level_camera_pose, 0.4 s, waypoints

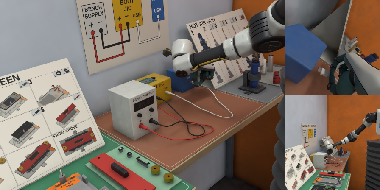R 201 479 1153, 10 99 8, 73 -12 67, 0, tips 18 38 107, 22 52 109, 7 45 63, -10 43 56, -22 42 51. Base. Camera 514, -4 40 92, 100 9 0
R550620538510599508573488567000t500500500i500500500m500500500r500500500l500500500 B500500500

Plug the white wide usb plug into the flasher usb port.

R552619536512599506576487564000t501508495i498492495m500499501
